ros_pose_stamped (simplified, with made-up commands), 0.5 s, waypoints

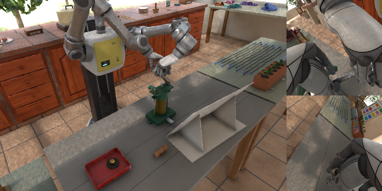R 519 93 202, 17 -5 -99, 22 97 -1, 5, tips 17 40 134, 26 61 136, 7 61 135, -11 44 71. L 586 63 221, -19 3 -98, 35 94 -4, 9, tips 17 -33 122, 18 -69 124, 6 -47 80, -11 -43 71. Base. Camera 1269 -652 765, -63 53 -57, 65 76 -3
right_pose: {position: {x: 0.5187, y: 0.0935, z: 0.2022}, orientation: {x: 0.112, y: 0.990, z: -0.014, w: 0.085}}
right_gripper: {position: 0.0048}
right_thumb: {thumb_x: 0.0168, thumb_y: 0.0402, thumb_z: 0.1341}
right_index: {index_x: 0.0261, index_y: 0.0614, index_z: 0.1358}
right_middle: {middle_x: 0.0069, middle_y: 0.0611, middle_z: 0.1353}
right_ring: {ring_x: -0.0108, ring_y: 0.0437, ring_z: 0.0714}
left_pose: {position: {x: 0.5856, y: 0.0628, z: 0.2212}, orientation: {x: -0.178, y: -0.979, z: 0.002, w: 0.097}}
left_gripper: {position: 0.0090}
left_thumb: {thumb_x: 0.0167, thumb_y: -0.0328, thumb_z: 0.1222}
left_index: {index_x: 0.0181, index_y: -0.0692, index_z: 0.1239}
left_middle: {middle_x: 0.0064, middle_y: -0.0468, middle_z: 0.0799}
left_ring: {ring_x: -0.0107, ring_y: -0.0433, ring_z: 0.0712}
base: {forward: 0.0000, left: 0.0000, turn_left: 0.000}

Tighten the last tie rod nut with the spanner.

right_pose: {position: {x: 0.5223, y: 0.1035, z: 0.2028}, orientation: {x: 0.120, y: 0.989, z: -0.011, w: 0.087}}
right_gripper: {position: 0.0000}
right_thumb: {thumb_x: 0.0187, thumb_y: 0.0505, thumb_z: 0.1309}
right_index: {index_x: 0.0258, index_y: 0.0609, index_z: 0.1355}
right_middle: {middle_x: 0.0071, middle_y: 0.0612, middle_z: 0.1358}
right_ring: {ring_x: -0.0108, ring_y: 0.0437, ring_z: 0.0715}
left_pose: {position: {x: 0.5878, y: 0.0666, z: 0.2208}, orientation: {x: -0.202, y: -0.975, z: 0.000, w: 0.097}}
left_gripper: {position: 0.0092}
left_thumb: {thumb_x: 0.0168, thumb_y: -0.0323, thumb_z: 0.1222}
left_index: {index_x: 0.0184, index_y: -0.0690, index_z: 0.1240}
left_middle: {middle_x: 0.0063, middle_y: -0.0467, middle_z: 0.0801}
left_ring: {ring_x: -0.0108, ring_y: -0.0434, ring_z: 0.0707}
base: {forward: 0.0001, left: -0.0001, turn_left: 0.000}
